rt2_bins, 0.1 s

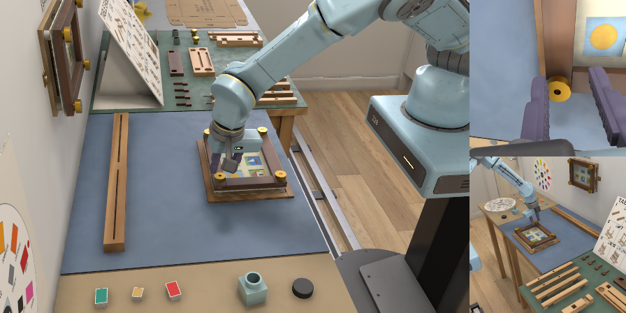R 597 96 66, 16 -11 -98, -97 -18 -14, 34. Base. Camera 718 887 640, -16 -81 -56, -99 16 6

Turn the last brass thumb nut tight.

0 128 127 127 128 128 128 136 128 128 128
